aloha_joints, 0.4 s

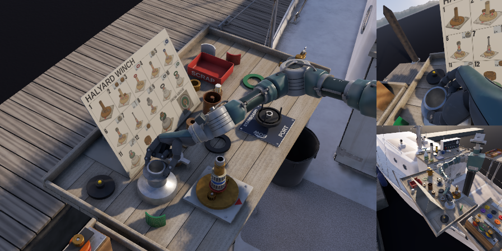R joints 67 45 -74 92 33 -37 113, 711 -86 99, 39 72 -58, 88 -47 1, 30, tips 15 15 124, 17 77 125, 7 43 69, -10 40 61, -21 39 55. Torso joints 659. Base. Camera 584 729 1094, 3 -70 -71, -100 -6 1
[1.167, 0.789, -1.284, 1.612, 0.585, -0.645, 1.971, 0.31, 0.015, 0.015, 0.124, 0.017, 0.077, 0.125, 0.007, 0.043, 0.069, -0.010, 0.040, 0.061, -0.021, 0.039, 0.055, 0.659, 0.000, 0.000, 0.000]

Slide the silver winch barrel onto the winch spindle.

[1.172, 0.792, -1.281, 1.618, 0.587, -0.652, 1.970, 0.16, 0.018, 0.047, 0.116, 0.019, 0.045, 0.116, 0.007, 0.043, 0.064, -0.009, 0.041, 0.057, -0.021, 0.040, 0.053, 0.659, 0.000, 0.000, 0.000]
